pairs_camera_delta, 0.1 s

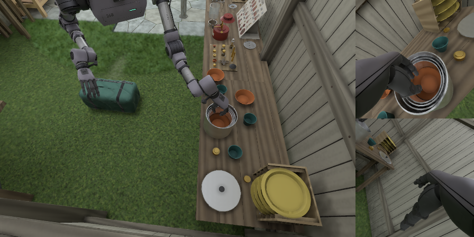R -482 -150 995, 5 90 43, 58 33 -75, 96, tips 15 -12 123, 26 105 124, 5 106 125, -16 106 122, -40 102 103. L 242 -38 1041, -3 49 87, -94 -32 15, 25, tips 14 -27 125, 22 -67 125, 5 -67 125, -11 -40 65, -27 -38 59. Base. Camera 1867, -2 -51 -86

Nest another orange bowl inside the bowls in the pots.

R: position x=+0 y=+0 z=+0 thumb thumb_x=+0 thumb_y=+0 thumb_z=+0 index index_x=+0 index_y=+0 index_z=+0 middle middle_x=+0 middle_y=+0 middle_z=+0 ring ring_x=+0 ring_y=+0 ring_z=+0 little little_x=+0 little_y=+0 little_z=+0 | L: position x=+0 y=-11 z=+2 rotation rx=+0.0 ry=-0.8 rz=-1.3 grip=+1 thumb thumb_x=+1 thumb_y=+1 thumb_z=+0 index index_x=+0 index_y=+0 index_z=+0 middle middle_x=+0 middle_y=+0 middle_z=+0 ring ring_x=+0 ring_y=+0 ring_z=+0 little little_x=+0 little_y=+0 little_z=+0 | base forward=+0 left=+0 turn_left=+0.0
